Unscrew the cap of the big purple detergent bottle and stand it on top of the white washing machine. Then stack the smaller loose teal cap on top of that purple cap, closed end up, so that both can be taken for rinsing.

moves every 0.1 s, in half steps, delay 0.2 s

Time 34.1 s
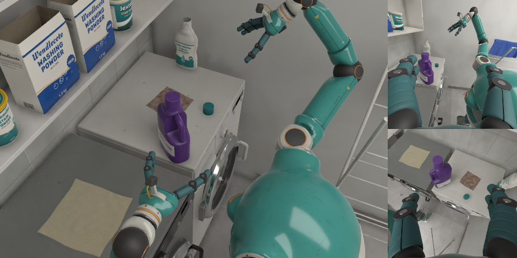C547 R549685519431573503496492600126t500425646i512574647m488574647e634700501 L496690393540507591592490461126t500575645i512426647m488426647e459757324

hold
Re494506507
Re487514516
Re484518522
Re482518523
Re481516521
Re482516519
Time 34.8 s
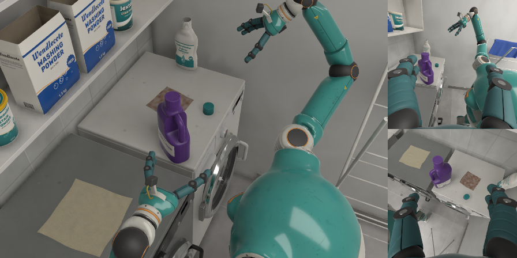C547 R549685519431572503496492600126t500425646i512574647m488574647e631704505 L497690393540507591592490461126t500575645i512426647m488426647e459757324

Re483514516
Re483512516
Re481514517
R498502501t500503500i500497500m500497500 L501500502t500497500i500504500m500504500
R489520496490512498500t500512500i500489500m500489500 L500510515498498501500t500488500i500512500m500512500
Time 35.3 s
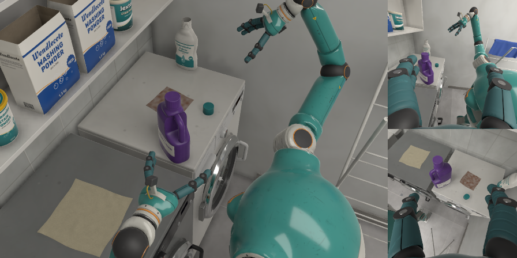C547 R549685518431572503496492600126t500425646i512574647m488574647e627707509 L497690393540507591592490461126t500575645i512426647m488426647e459757324

R481536491478524494500i500488500m500488500e504510500 L500516530496494502500t500488500i500512500m500512500
R471550489466538491500t500510499i500489499m500489499 L499522544494492501500t500490500i500511500m500511500
R467556488458548490500t500507499i500490499m500490499 L500526550494490501500t500493500i500511500m500511500
R466560486453558488500t500506500i500489500m500489500 L500528556492486501500t500494500i500511500m500511500
R468558486451564488500t500506500i500495500m500495500 L500530561490482502500t500494500i500511500m500511500
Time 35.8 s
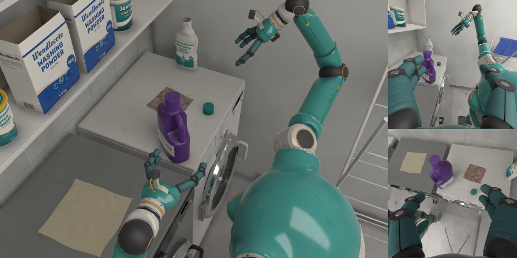C547 R544694517436576503518511598104t500438646i512560647m488560647e626709510 L496694400536511593593489465104t500562646i512440647m488440647e459757325

R468556487451568488500t500506500i500494500m500494500 L501532563488480503500t500494500i500511500m500511500
R468554487451572486500t500508500i500495500m500495500 L502532565487478501500t500493500i500511500m500511500
R468552487452574486500t500499500i500496500m500496500 L502532565487476501500t500492500i500511500m500511500e487464530
R469550489455576487500t500510501i500488500m500488500 L499532564486476502500t500491500i500510500m500510500
R471548489457578486500t500502500i500499500m500499500 L501532563486476502500t500491500i500505500m500505500
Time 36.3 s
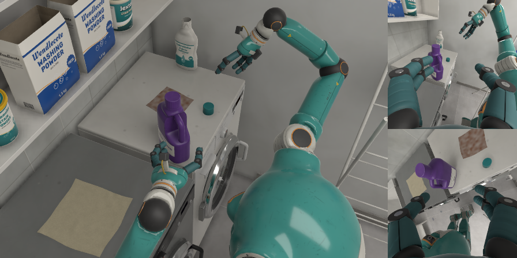C547 R534711513449586503576543549084t500448646i512549647m488549647e625705510 L497703419517522596598488486075t500551646i512459647m488459647e457750329

R471546489459580485500t500501500i500499500m500499500 L504532564486476504500t500491500i500503500m500503500
R469546489463580485500t500499499i500505500m500505500 L505534563486474504500t500491500
R468544487465582485500i500503500m500503500 L505536561486474502500t500499499i500504499m500504499
R463538485468584486500 L507540558487474501500t500491498i500510498m500510498
R456530484470584487500 L513544555488476503500t500497500i500502500m500502500
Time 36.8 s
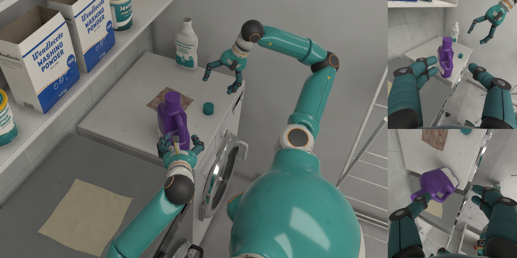C547 R526724510463593502588535468080t500450645i512547647m488547647e615702513 L497713436494535593599490510057t500539646i512465647m488465647e454739344

R450514480474584485500 L516546552488476503500i500498500m500498500
R447500479476586484500e410488519 L520550550488476503500i500495501m500495501
R447486479478586485500e406480510 L522552547488476503500
R448474481483586486500e409476502 L525554542488478503500
R450466480485586485500 L526556541490480502500e526484565
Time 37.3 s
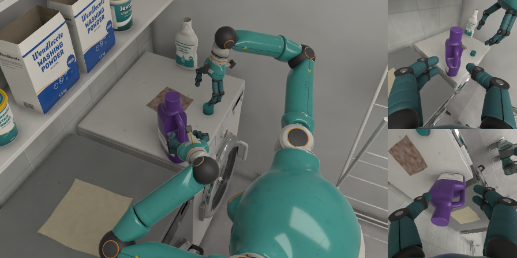C547 R515727505477597501546512412080t500451645i512548647m488548647e598700518 L500725449475544586595494530052t500536646i512466646m488466646e457733361

R450458480487586484500 L525556542492484501500e525466552
R450456480489584485500 L516556543494486502500e519456540
R447456479494582485500e417462470 L507554547494488502500e519458533
R441464484496574486500e426452460 L496546547e514482522
R437474490498564490500e436446453 L489536544
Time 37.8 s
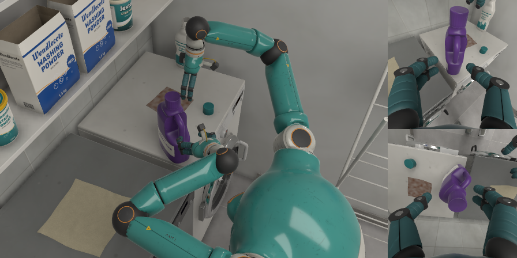C547 R501717500492600500470498405080t500451645i512548647m488548647e573693516 L506740460460549578589500546053t500536646i512465647m488465647e464726378

R444498502499542494500e454464463 L483530536
R457518512501520497500e471482478 L485520530
R475520513500508500500e485494491 L491514519
R488508507e496494495 L498504510500500500500
Re501494497
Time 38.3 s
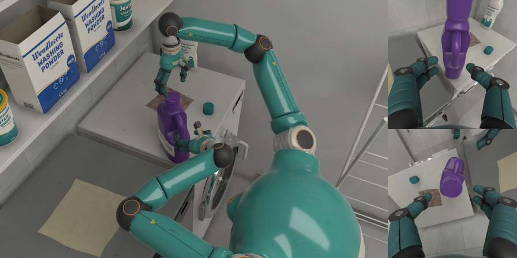C547 R488715499501600500433501425080t500451645i512548647m488548647e558683507 L502749470459550576588500547053t500536646i512465647m488465647e467727381

hold
L497500499
hold
L500500500
hold
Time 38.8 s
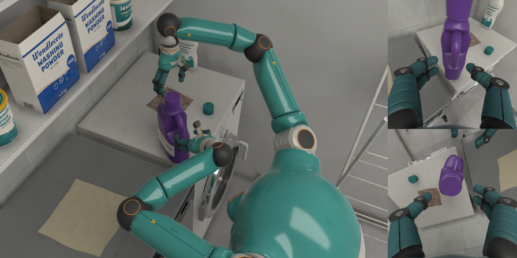C547 R487716500500600500433500426080t500451645i512548647m488548647e557682506 L502749471459550576588500547053t500536646i512465647m488465647e467727381

R500502500t500504500i500497500m500497500 L501502502t500499500
R503522503500506500500t500506500i500496500m500496500 L493516518500502500500t500496499i500503499m500503499
R504544505500510500500t500503500i500498500m500498500 L485532537500506500500t500498500i500502500m500502500
R502554506500512500500t500505500i500496500m500496500 L480538545
R502554504500510500500t500514499i500488499m500488499 L479534546t500497500i500503500m500503500
R503546501500506500500t500501500i500499500m500499500 L482526538t500495500i500505500m500505500
R503536501t500510499i500491499m500491499 L486520528t500495500i500505500m500505500
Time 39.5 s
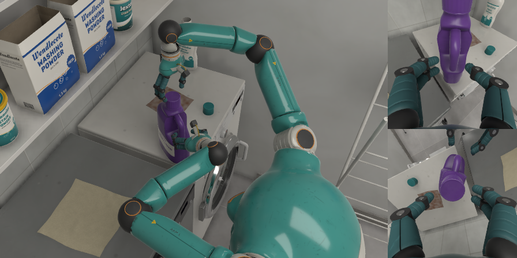C547 R487725501500600500428500430070t500457645i512544647m488544647e560686509 L499755479461550577589500545049t500534646i512467647m488467647e468731383

R500520500t500496500i500502500m500502500 L491510515t500495500i500505500m500505500
L498504505t500498500i500501500m500501500
R500500500t500495501 Lt500490498i500507499m500507499
Rt500504501i500496501m500496501 Lt500495500i500505500m500505500
Rt500512500i500488500m500488500 Lt500495500
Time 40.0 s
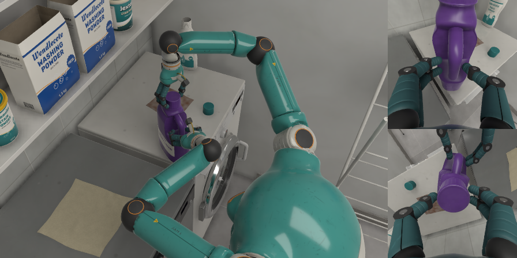C547 R487732501500600500427500432062t500461645i512539646m488539646e561687511 L497759484461550577589500545037t500527646i512473646m488473646e469733384

Rt500512500i500488500m500488500 Lt500502501i500504501m500504501
Rt500507500i500499500m500496500 Lt500502500i500504500m500504500
Rt500510497i500493498m500493498 Li500505500m500505500
Rt500522493i500483496m500484496 Li500505500m500505500
Rt500531488i500474493m500475493 Li500505500m500505500
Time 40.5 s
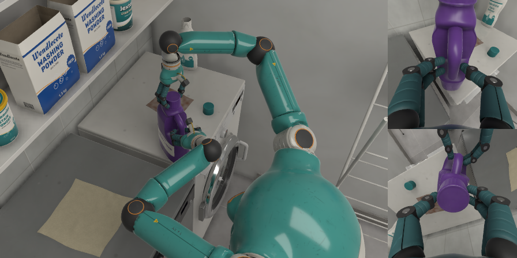C547 R487732501500600500427500432052t500466646i512535647m488534647e561688511 L497759484461550577589500545027t500524646i512480647m488480647e469733384

Li500505500m500505500
Rt500531488i500473493m500474493 Li500505500m500505500
L500500500500502500500i500505500m500501500
Lt500492498i500505498m500506498
Lt500481493i500513494m500514494
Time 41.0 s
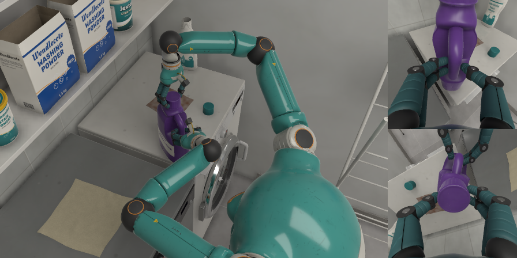C547 R488732501500600500427500432049t500468645i512534646m488534646e561688511 L496759484461550577589500545022t500525645i512486647m488485647e469733384

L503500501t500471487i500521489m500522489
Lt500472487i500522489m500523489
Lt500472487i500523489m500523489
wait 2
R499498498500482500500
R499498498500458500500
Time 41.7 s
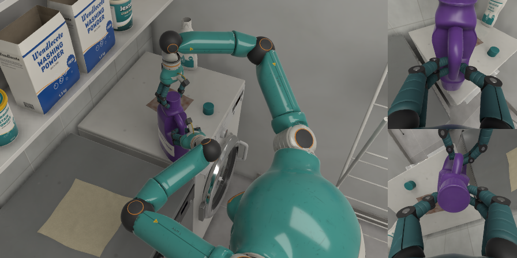C547 R487732501500600500427500431049t500468645i512534646m488534646e561688511 L496759484462550577590500544017t500521645i512487646m488487646e469733384

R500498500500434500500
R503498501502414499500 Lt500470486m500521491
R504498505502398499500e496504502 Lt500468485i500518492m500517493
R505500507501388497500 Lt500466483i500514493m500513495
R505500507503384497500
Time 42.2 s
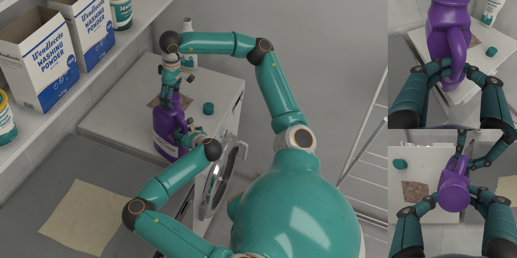C547 R487731500499600499472499404049t500469645i512535646m488534646e560689511 L498759485462550578590500544016t500526647i512492644m488493643e469733384

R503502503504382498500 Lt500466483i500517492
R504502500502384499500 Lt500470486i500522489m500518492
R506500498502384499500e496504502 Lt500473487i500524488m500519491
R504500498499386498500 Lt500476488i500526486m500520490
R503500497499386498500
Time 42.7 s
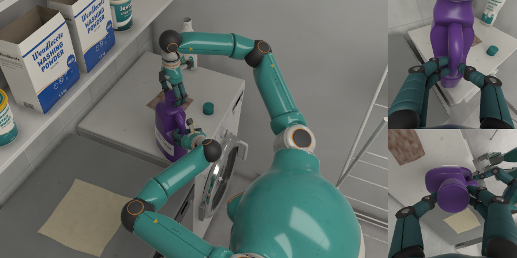C547 R487731501499600500569501428049t500467645i512533647m488532646e559692512 L497759484462551578590500544013t500518643i512486647m488489646e469733384

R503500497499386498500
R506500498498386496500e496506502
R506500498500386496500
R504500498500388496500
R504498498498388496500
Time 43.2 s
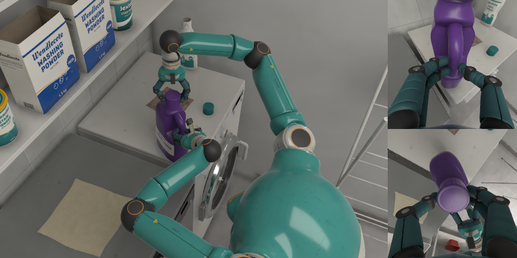C547 R487731501499600500597501524049t500467645i512533647m488532646e559694513 L497759484462551578590500544013t500518643i512486647m488489646e469733384

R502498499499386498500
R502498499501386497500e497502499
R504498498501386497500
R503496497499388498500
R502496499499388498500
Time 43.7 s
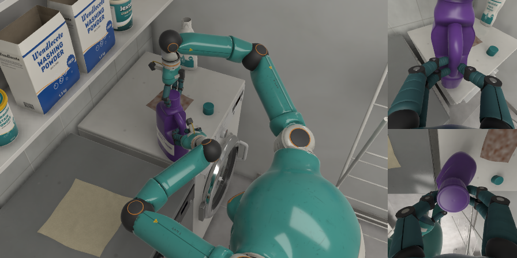C547 R487731501500600500527500596049t500467645i512533647m488533646e558696514 L497759484462551578590500544013t500518643i512486647m488489646e469733384

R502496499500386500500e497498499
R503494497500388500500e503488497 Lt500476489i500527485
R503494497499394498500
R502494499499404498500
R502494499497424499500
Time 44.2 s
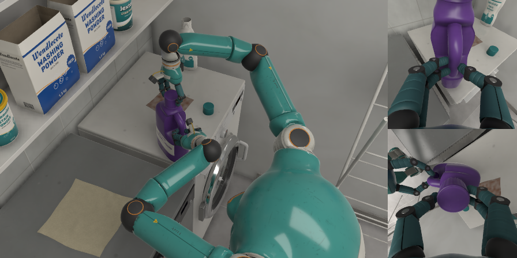C547 R487731501500600501432499573049t500468645i512534647m488533646e557697514 L497759484462551578590500544013t500518643i512486647m488489646e468733384

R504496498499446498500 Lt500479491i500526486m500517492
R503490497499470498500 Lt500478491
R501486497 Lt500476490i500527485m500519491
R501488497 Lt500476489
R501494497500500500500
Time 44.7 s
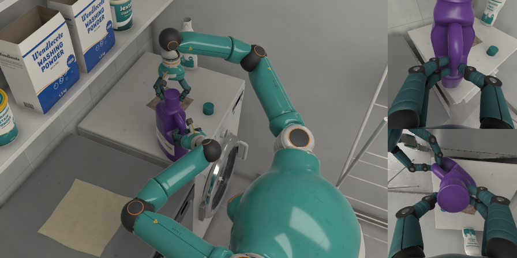C547 R487729501500600500404500529049t500468645i512534647m488533646e556698514 L497759484462551578590500544013t500519643i512486647m488490646e468733384

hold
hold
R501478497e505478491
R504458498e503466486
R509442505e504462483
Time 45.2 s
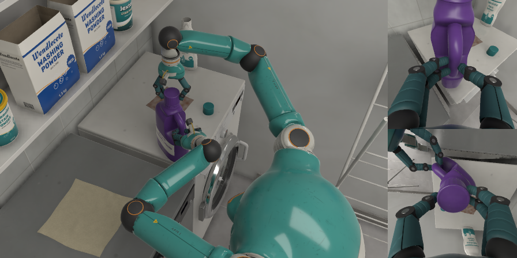C547 R487728501500600500404500529049t500468645i512534647m488533646e556697514 L497759484462551578590500544013t500519643i512486647m488490646e468733384

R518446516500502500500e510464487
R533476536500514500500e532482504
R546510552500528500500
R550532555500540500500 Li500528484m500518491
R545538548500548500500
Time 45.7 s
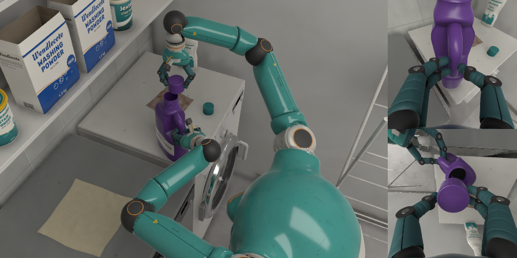C547 R492717506500600500407500536049t500468645i512534647m488533646e560689511 L497759484462551577590500544013t500519643i512486647m488490646e469733384

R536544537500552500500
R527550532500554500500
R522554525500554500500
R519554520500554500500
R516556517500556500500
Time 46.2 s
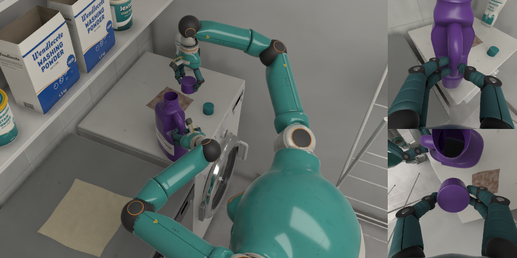C547 R502729518500600500433500574049t500468645i512534647m488533646e573694517 L497759484462551577590500544013t500519643i512486647m488490646e469733383

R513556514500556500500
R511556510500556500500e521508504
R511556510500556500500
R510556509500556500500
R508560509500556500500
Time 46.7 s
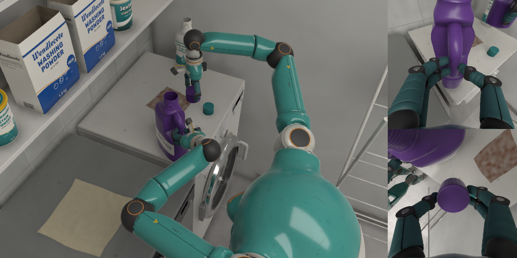C547 R506745522500600500479500598049t500468645i512534647m488533646e580699519 L497759484462550577590500544013t500519643i512486647m488490646e468733384

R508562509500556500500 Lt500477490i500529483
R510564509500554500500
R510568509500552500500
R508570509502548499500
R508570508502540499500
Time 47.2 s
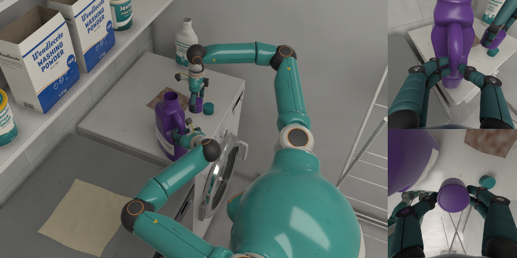C547 R509762524500600500530500595049t500468645i512534647m488533646e583702521 L497759484462550577590500544013t500519644i512486647m488490646e468733384

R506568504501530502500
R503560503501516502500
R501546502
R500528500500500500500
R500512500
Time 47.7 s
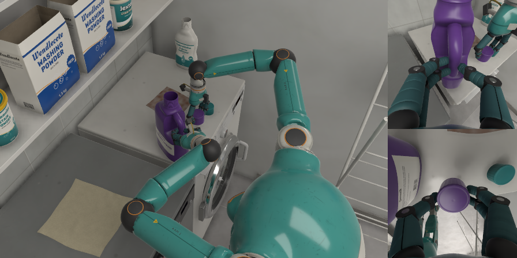C547 R510781526500600500556500583049t500468645i512534647m488533646e584707522 L497759484462550577590500544013t500519644i512486647m488490646e468733384

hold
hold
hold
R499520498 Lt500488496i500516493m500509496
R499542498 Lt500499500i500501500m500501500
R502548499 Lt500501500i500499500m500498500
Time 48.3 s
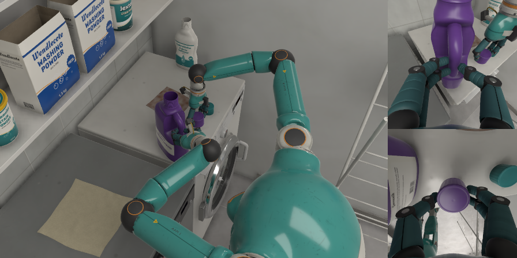C547 R510783526500600500555500583049t500468645i512534647m488533646e583708522 L497759484462550577590500544013t500519644i512486647m488490646e468733384

R500540500 Lt500503500i500498500m500497500
R500530500 Lt500503500i500497499m500495500
R500520500 Lt500509500i500488499m500487500
R500512500 Lt500518501i500481499m500478501
R500504500 Li500482500m500479501
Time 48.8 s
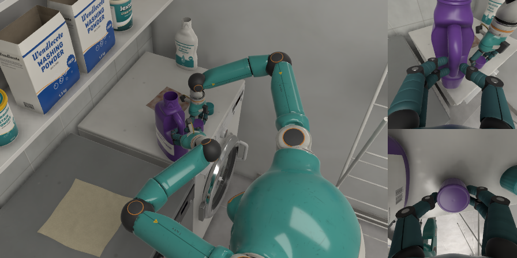C547 R510794526500600500555500583049t500468645i512534647m488533646e581711523 L497759484462550578590500544024t500524644i512481647m488485646e468733384

Rt500531490i500474492 Lt500509501
Lm500493500
Rt500524493i500480495m500481495
Rt500508498i500493499m500493499 Lm500498500
Rt500499500i500501500m500501500
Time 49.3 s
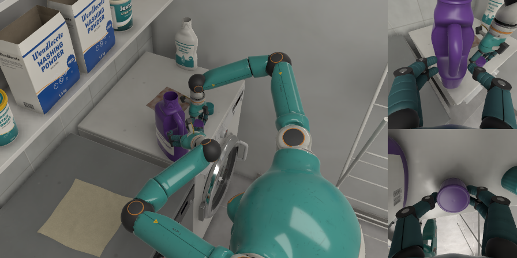C547 R510794526500600500555500583049t500467645i512534646m488533646e581711523 L497759484462550578590500544058t500539645i512463647m488464647e468733384

Rt500498500i500502500m500502500
Rt500497500i500503500m500503500
Rt500496500i500504500m500504500
Rt500493500i500506500m500506500
Ri500504500
Rt500496501m500503500
hold
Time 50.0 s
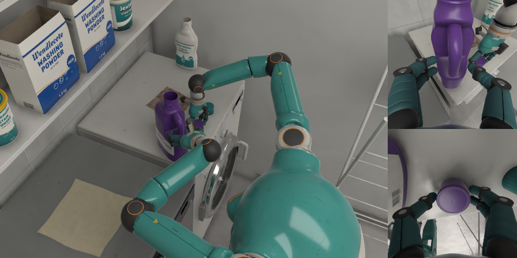C547 R510794526500600500555500583062t500460645i512540646m488539647e581711523 L497759484462550578590500544058t500539645i512463647m488463647e468733384

R500496500t500496500i500504500m500504500 L501498497
R500474500t500495500i500505500m500505500 L505492491
R501448502501500502500 L508482483
R512434512503500507500m500503500 L511476476
R522434525509498516500 L514472472
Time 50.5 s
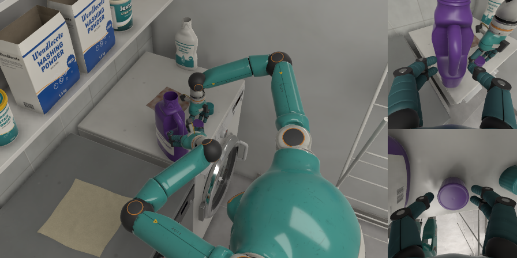C547 R510789526500600500555500583074t500454645i512545646m488545647e583710523 L498757482462550578590500544058t500539645i512463647m488463647e468732383

R535450541514498522500 L516470471
R543468553516496526500 L516470471497500499500
R548480562517496530500 L514470472
R551486563519496529500 L513474475497500497500
R548488560517498525500 L512476477497500497500
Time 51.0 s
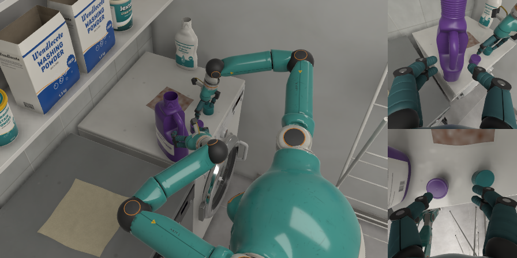C547 R518777536481598511553501585076t500453645i512545646m488546647e599706520 L501750475462551577590500544058t500539645i512463647m488463647e467728382

R541494554514498522500e567502473 L510480483
R525512537510498518500 L504488489
R511528519507498512500
R504526509505500507500
R500512504
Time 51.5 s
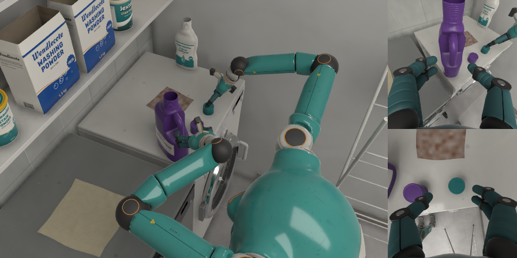C547 R528776550462589523551500586076t500453645i512546646m488546647e618706513 L504745470463553576590500544058t500539645i512463647m488463647e466724381

R501504502
hold
R500500500
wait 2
R494524507t500502500i500499500m500499500
R490548513t500506500i500495500m500495500
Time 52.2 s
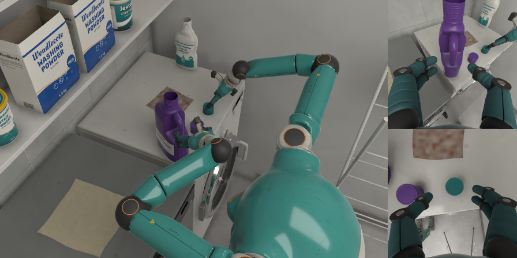C547 R528779551460588524551500586076t500453645i512546646m488546647e619706513 L503745470463553576590500544058t500539645i512463647m488463647e466724381

R488558514t500502500i500499500m500499500 L501502502
R486550513t500506500i500495500m500495500
R488540507t500503500
R490530507t500505500i500495500m500495500
R493516505t500501500i500499500m500499500
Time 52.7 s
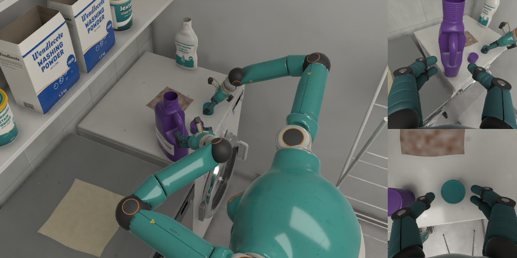C547 R525791554460588524551500586067t500458645i512542646m488542647e613707516 L503745471463553576590500544058t500539645i512463647m488463647e466724381

Rt500507500i500495500m500495500
Rt500501500i500498500m500497500
R502500499t500504500i500496500m500496500
Rt500503500i500497500m500497500
Rt500512500i500489500m500489500
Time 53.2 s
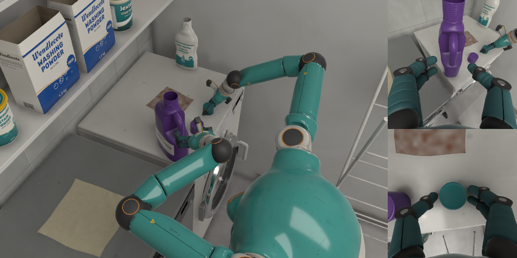C547 R524794555460588524551500586057t500463646i512537646m488537647e610707518 L504745471463553576590500544058t500539645i512463647m488463647e466724381

Rt500512500i500488500m500488500
Rt500507500i500488500m500488500
Ri500499499m500498499
Rt500509497i500496498m500495498
Rt500515495i500493497m500492497
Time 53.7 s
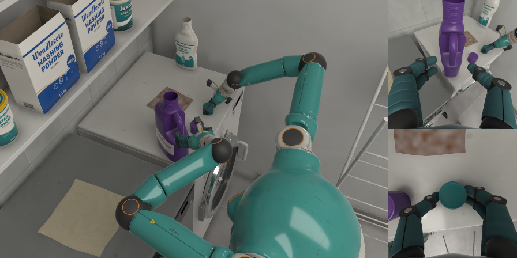C547 R524794555460588524551500586043t500469647i512529647m488530648e610707518 L504745471463553576590500544058t500539645i512463647m488463647e466724381

Ri500491498m500490498
Rt500514496i500489498m500488498
hold
hold
R500472500m500488497
R498444496500498500500
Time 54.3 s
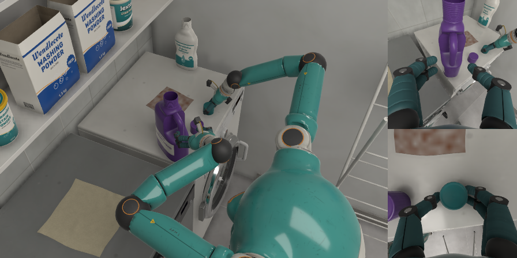C547 R524794555460588524551500586042t500472645i512530646m488531647e610707518 L503745471463553576590500544058t500539645i512463647m488463647e466724381

R491428480500494500500
R480430459500492500500
R470452435500492500500
R463476418500490500500
R461488414500490500500
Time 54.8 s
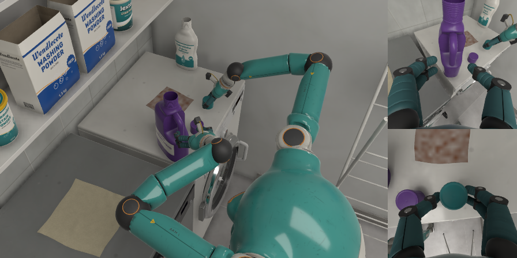C547 R521779548458588523548500588042t500472645i512530646m488531647e614706515 L504745471463553576590500544058t500539645i512463647m488463647e466724381

R464492422500492500500
R474500439
R482506458
R490506476
R495502489
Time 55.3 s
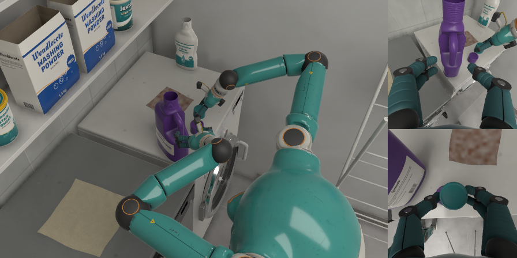C547 R512777529457588520542500591042t500472645i512530646m488531647e609706517 L503745471463553576590500544058t500539645i512463647m488463647e466724381

hold
hold
hold
R498518501
R497536499
R499536498
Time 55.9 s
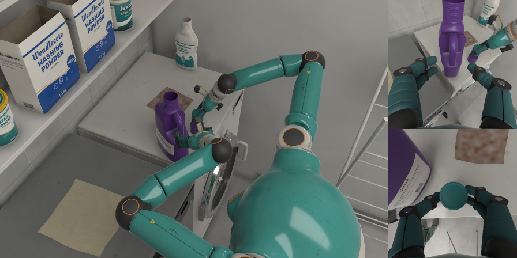C547 R511778526457588520542500591042t500472645i512530646m488531647e608706518 L504745471463553576590500544058t500539645i512463647m488463647e466724381

R499526498
R500512500
R500504500
hold
hold
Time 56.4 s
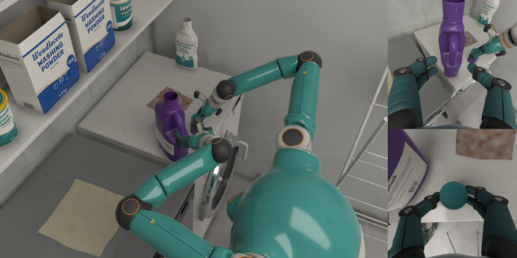C547 R511784526457588520542500591042t500472645i512530646m488531646e606707519 L504745471463553576590500544058t500539645i512463647m488463647e466724381

Rt500507498i500495499m500494499
Rt500501500i500500501m500500501
Rt500499500i500502500m500501500
Rt500498500i500503500m500503500
Rt500496500i500504500m500504500
Rt500491500i500507500m500507500
Ri500505500m500505500
Ri500503500m500502500
Rt500498500
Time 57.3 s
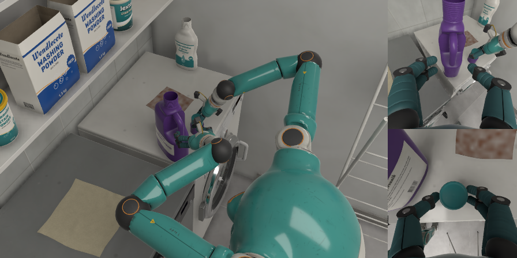C547 R511785526457588520542500591052t500466645i512535647m488536647e606707519 L503745471463553576590500544058t500539645i512463647m488463647e466724381

hold
R504488498t500492500i500508500m500508500
R511470495t500488500i500512500m500512500
R518450492
R524434490
